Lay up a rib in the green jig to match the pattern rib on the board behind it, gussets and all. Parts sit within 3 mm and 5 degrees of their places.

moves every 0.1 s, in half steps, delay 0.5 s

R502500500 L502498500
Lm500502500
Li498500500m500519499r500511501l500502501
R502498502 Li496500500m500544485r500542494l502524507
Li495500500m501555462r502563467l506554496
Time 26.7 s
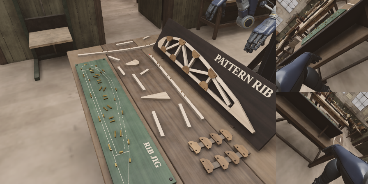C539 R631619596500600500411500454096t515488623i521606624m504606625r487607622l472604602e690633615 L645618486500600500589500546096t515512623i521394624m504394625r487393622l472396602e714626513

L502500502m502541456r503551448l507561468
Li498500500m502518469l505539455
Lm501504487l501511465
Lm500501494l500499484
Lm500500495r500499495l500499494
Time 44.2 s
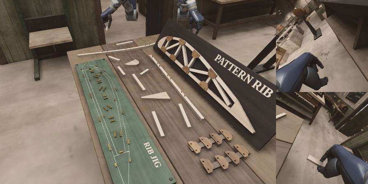C539 R441642627500600500400500499001t515536624i516560625m506545562r490542556l478541551e486641684 L594639585500600500445500583017t515476624i516431625m506456574r490460566l478461560e588636668

hold
hold
L498500502
hold
hold
L500498502
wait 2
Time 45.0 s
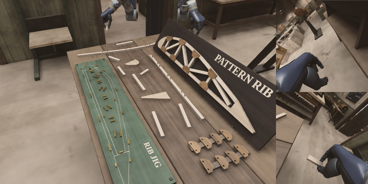C539 R441642627500600500400500499001t515536624i516560625m506545562r490542556l478541551e486641684 L595639586500600500444500583017t515476624i516431625m506456574r490460566l478461560e588636669

B500496502
B499492505
B498487507
B498483509
B497479511
B497475514
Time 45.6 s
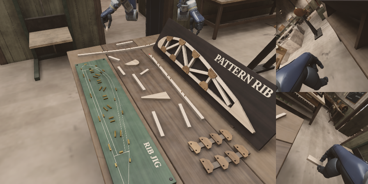C539 R441642627500600500400500499001t515536624i516560625m506545562r490542556l478541551e486641684 L595639586501600500444500583017t515476624i516431625m506456574r490460566l478461560e588636669

B496471516
B496467518
B496464519
B496460522
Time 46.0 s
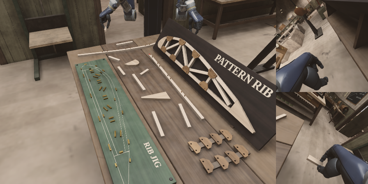C539 R438642626500600500400500497001t515536624i516560625m506545562r490542556l478541551e482641684 L593639587500600500443500582017t515476624i516431625m506456574r490460566l478461560e584636670

B495456524
Rt502516495i503483494r500501499 B494452526
B494450527
L498498502 B494447529
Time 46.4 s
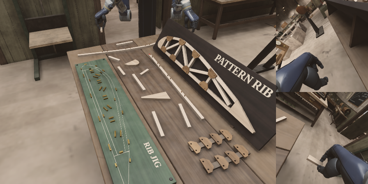C539 R430642622500600500400500492001t515536624i516560625m506545562r490542556l478541551e471641683 L586639591500600500439500579017t515476624i516431625m506456574r490460566l478461560e574636674

B494444530
B494441532
B494438533
B493436535
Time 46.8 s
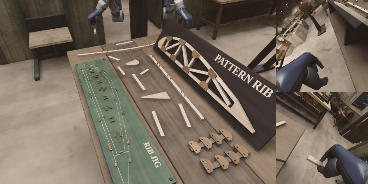C539 R418642616500600500401500485001t515536624i516560625m506545562r490542556l478541551e454641680 L576639597500600500433500575017t515476624i516431625m506456574r490460566l478461560e558636678

B493435536
B493433537
B493431537
B493430538
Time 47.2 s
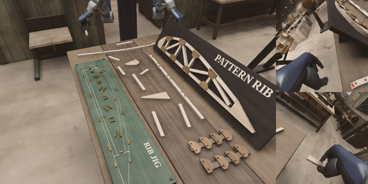C539 R403642608500600500403500476001t515536624i516559625m506545562r490543556l478541551e434641674 L562639603500600500427500568017t515476624i516431625m506456574r490460566l478461560e537636682

B493429538
B493428539
B493427540
B493427540
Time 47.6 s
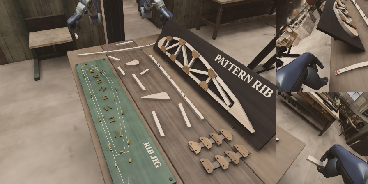C539 R387642596500600500406500465001t515536624i516559625m506545562r490543556l478541551e410641665 L546639608500600500420500560017t515476624i516431625m506456574r490460566l478461560e512636684

B493427539
B492428539
B492428539
B493429539
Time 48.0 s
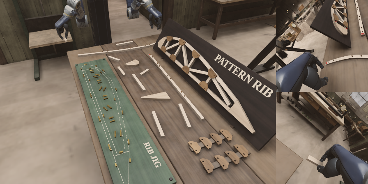C539 R370642581500600500411500455001t515536624i516559625m506545562r490543556l478541551e386641652 L527639611500600500413500550017t515476624i516431625m506456574r490460566l478461560e485636683

B493429538
B493431537
B493432537
B493434536
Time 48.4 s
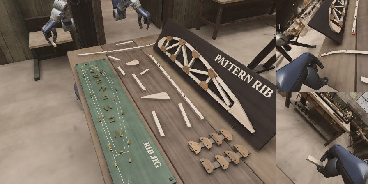C539 R358642566500600500416500445001t515536624i516559625m506545562r490543556l478541551e363641637 L510639613500600500409500541017t515476624i516431625m506456574r490460566l478461560e457636679

B493436535
Rt503516494 B494439534
B494441532
B494443531
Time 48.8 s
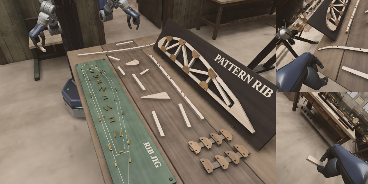C539 R345642548500600500423500436001t515536624i516559625m506545562r490543556l478541551e342641619 L491639612500600500404500530017t515476624i516431625m506456574r490460566l478461560e431636672

B494446529
B495449528
B495452526
B495455524
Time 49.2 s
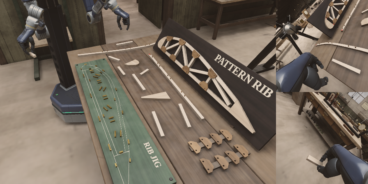C539 R335642528500600500432500427001t515536624i516559625m506545562r490543556l478541551e326641600 L472639610500600500402500518017t515476624i516431625m506456574r490460566l478461560e408636663

B495459522
B495463520
B496467518
B496470516
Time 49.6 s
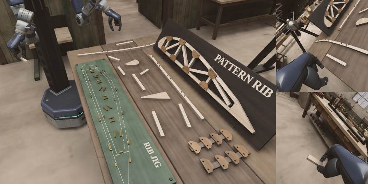C539 R329642512500600500438500421001t516536624i516559625m506545562r490543556l478541551e313641584 L458639606500600500400500509017t515476624i516431625m506456574r490460566l478461560e390636653

B497474514
B497479512
B498483510
B498487507
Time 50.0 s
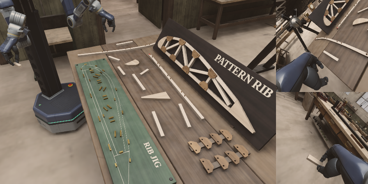C539 R325642500500600500444500417001t516536624i516559625m506545562r490543556l478541551e304641570 L447639602500600501400500502017t515476624i516431625m506456574r490460566l478461560e376636645

B499491505
B499495503
B501497502
B502494504
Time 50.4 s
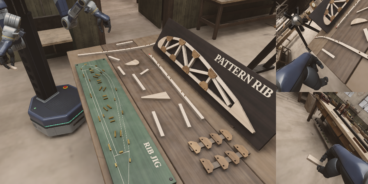C539 R323642492500600500448500415001t516536624i516559625m506545562r490543556l478541551e299641561 L441639599500600501400500498017t515476624i516431625m506456574r490460566l478461560e368636639

B505488510
B507481516
L496498494500500500500 B510474521
B513468525
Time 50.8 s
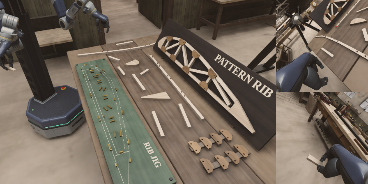C539 R323642489500600500449500414001t516536624i516559625m506545562r490543556l478541551e298641558 L438639598500600501400500496017t515476624i516431625m506456574r490460566l478461560e365636637

B515463530
B517458535
B519453539
L498498500 B522449542
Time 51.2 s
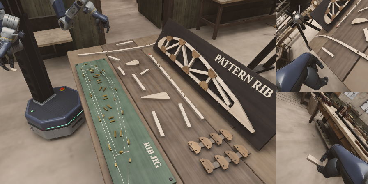C539 R326642485500600500451500413001t516536624i516559625m506545562r490543556l478541551e298641553 L438639598500600500400500493017t515476624i516431625m506456574r490460566l478461560e363636633

B523445545
B525441548
B526438551
B527437553
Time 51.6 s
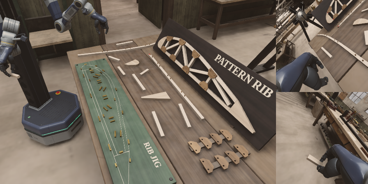C539 R335642471500600500459500409001t516536624i516559625m506545562r490543556l478541551e302641536 L437639593500600500401500484017t515476624i516431625m506456574r490460566l478461560e359636622

B528435554
B528434554
B528434555
B528434555
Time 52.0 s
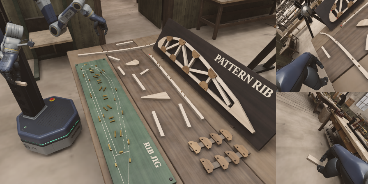C539 R352642452500600500472500404001t516536624i516559625m506545562r490543556l478541551e310641512 L436639587500600500404500471017t515476624i516431625m506456574r490460566l478461560e355636605

B528435554
B527436552
B526439551
Rt501516494i503483493 B525441549
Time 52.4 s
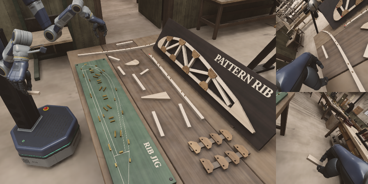C539 R375642432500600500488500401001t516536624i516559625m506545562r490543556l478541551e324641485 L436639579500600500410500456017t515476624i516431625m506456574r490460566l478461560e354636584

B524445545
B522449542
B519453539
B517458535
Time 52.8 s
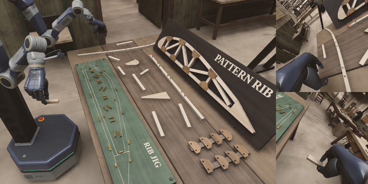C539 R401642416500600500505500400001t516536624i516559625m506545562r490543556l478541551e342641460 L438639571500600500419500442017t515476624i516431625m506456574r490460566l478461560e355636563

B515463530
B512469525
B509475521
B507481516
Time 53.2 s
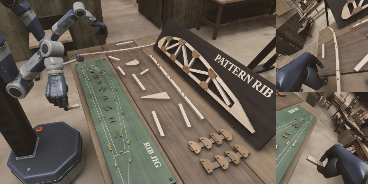C539 R426642406500600500519500402001t516536624i517559625m506545562r490543556l478541551e361641442 L440639565500600500428500431017t515476624i516431625m506456574r490460566l478461560e360636545

B505487510
B503494504
hold
hold
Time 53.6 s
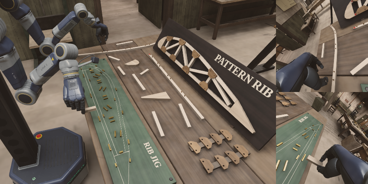C539 R443642402500600500528500404001t516536624i517559625m506545562r490543556l478541551e375641431 L442639561500600500435500424017t515476624i516431625m506456574r490460566l478461560e364636534

hold
hold
hold
hold
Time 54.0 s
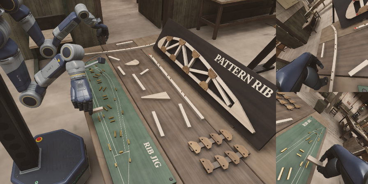C539 R449642400500600500531500405001t516536624i517559625m506545562r490543556l478541551e380641427 L443639560500600500437500422017t515476624i516431625m506456574r490460566l478461560e365636530

hold
hold
R496498496 L504498480
R496498492 L512500456
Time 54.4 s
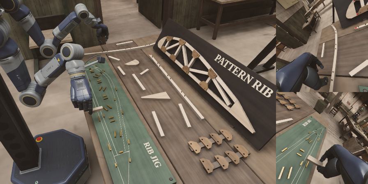C539 R449642401500600500531500405001t516536624i517559625m506545562r490543556l478541551e380641427 L443639560500600500437500422017t515476624i516431625m506456574r490460566l478461560e365636530

L520500432
R498500496 L524498420
L520498432
L514500452
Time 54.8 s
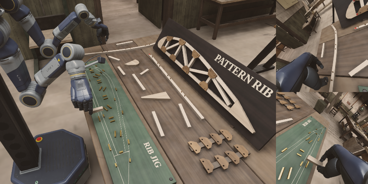C539 R449642401500600500531500405001t516536624i517559625m506545562r490543556l478541551e380641427 L443639560500600500437500422017t515476624i516431625m506456574r490460566l478461560e366636530

L506500476
hold
hold
hold
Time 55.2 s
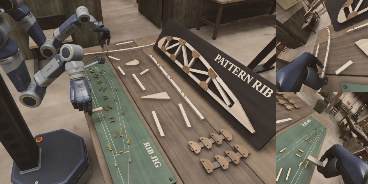C539 R448642400500600500531500405001t516536624i517559625m506545562r490543556l478541551e380641427 L447639547500600500437500422017t515476624i516431625m506456574r490460566l478461560e368635527

R498498500
R508502500 L498506500
R524508502 L498520500
R542514502 L498522502
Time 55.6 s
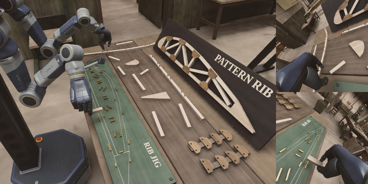C539 R448642400500600500531500405001t516536624i517559625m506545562r490543556l478541551e380641427 L449639540500600500437500422017t515476624i516431625m506456574r490460566l478461560e370635525

R552520502t503517494i502484494 L498512502
R552522504
R544524504
R530524502
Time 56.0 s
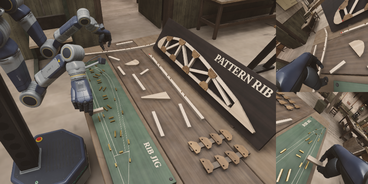C539 R450642400500600500531500405001t516536624i517559625m506545562r490543556l478541551e381641427 L449641540500600500437500422017t515476624i516431625m506456574r490460566l478461560e369635525

R512524500
R500522500
R496522500
R498516500t501509497i501492497
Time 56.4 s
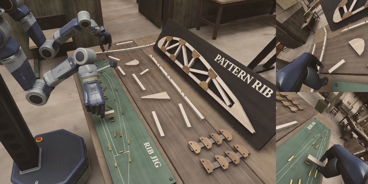C539 R461647400499600500531500405001t516536624i516559625m506545562r490543556l478541551e387640429 L449643541500600500437500422017t515476624i516431625m506456574r490460566l478461560e367636525

Rt501500500i500500501 L498498500
Rt500499500i500502500
Rt500497500i500502500
Rt500497500i499503499
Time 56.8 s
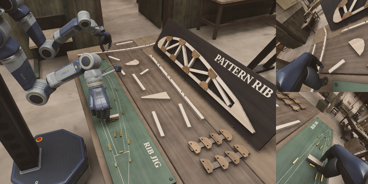C539 R464653400500600500531500405001t517536624i516559625m506545562r490543556l478541551e387639429 L449643541500600500437500422017t515476624i516431625m506456574r490460566l478461560e367636525

Rt500494500i499505500m500500502r500499502l500499502
Rt499496500i499503500m500497504r500497503l500499504
Rm500500506r500498506l500499503
Rm500498506r500499504l501498503
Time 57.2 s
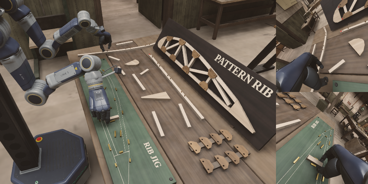C539 R464654400500600500531500405004t516534625i516561626m506545562r490543556l478541551e386640429 L449643541500600500437500422017t515476624i516431625m506456574r490460566l478461560e367636525

Rm500500507l501498503
R498486500r500500502l501499503
R498464500m500501504r500500502
R518448500500490500500i500501500r500500502l500500502
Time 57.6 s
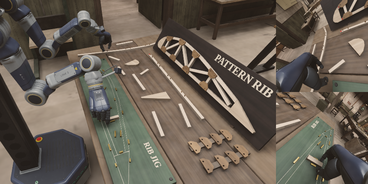C539 R464654400500600500531500405011t516528625i515565625m507543565r490541558l478540554e386640429 L449643541500600500437500422017t515476624i516431625m506456574r490460566l478461560e367636525

R550446500500472500500r500500502
R580460498500456500500t500499500i500501500r500500502
R600478496500444500500r500500502
R608490494500438498500t500498500i500501500
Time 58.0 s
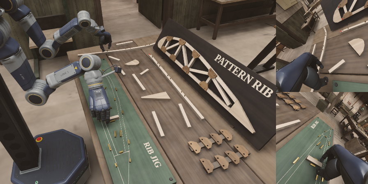C539 R464652400500600500531500405011t515528625i515565625m507543573r490540563l479539557e387640429 L449643541500600500437500422017t515476624i516431625m506456574r490460566l478461560e367636525

R610494494500438498500
R612494496500438498500t500498500i500502500
R612494498500436498500i500501500
R610494496500436496500i500502500
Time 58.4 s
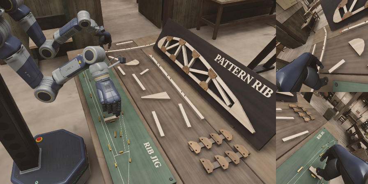C539 R477643400499600500553500415012t515528625i515566625m507543574r490540565l478538559e397636430 L449643541500600500437500422017t515476624i516431625m506456574r490460566l478461560e367636525

R610496496502438496500t500499500
R602496496502444498500
R586494498500452498500
R562494500500464496500
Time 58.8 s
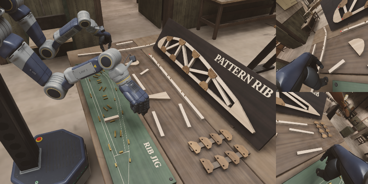C539 R502642399499600500586501448015t515526625i515567625m507544574r490540566l478538559e411629426 L449643540500600500437500422017t515476624i516431625m506456574r490460566l478461560e367636525

R536496500500476496500
R516498502500488498500
R504500502502496498500
hold
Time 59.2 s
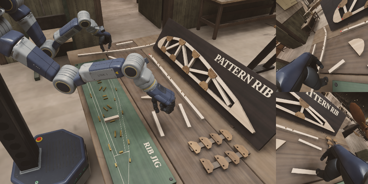C539 R525641397498600500599502490016t515525625i515569625m507544574r490540566l478538559e427616419 L449643540500600500437500422017t515476624i516431625m506456574r490460566l478461560e367636525

hold
hold
B503497503
B511488510
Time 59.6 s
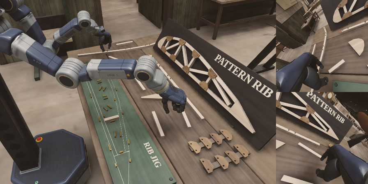C539 R533640397499600500600501505016t515525625i515569625m507544574r490540566l478538559e434605414 L449643540500600500437500422017t515476624i516431625m506456574r490460566l478461560e367636525

B519477518
L506502498500500500500 B523473521
B520477518
B511488509
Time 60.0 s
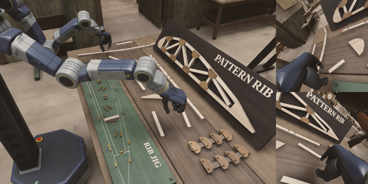C539 R533641397500600501600500506016t515525625i515569625m507544574r490540566l478538559e434605414 L449643540500600500437500422017t515476624i516431625m506456574r490460566l478461560e367636525

hold
hold
hold
hold
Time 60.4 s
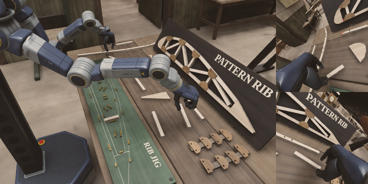C539 R547641401500600501599500511016t515525625i515569625m507544574r490540566l478538559e446605413 L456643540500600500441500419017t515476624i516431625m506456574r490460566l478461560e374636521

L510502494
hold
hold
hold
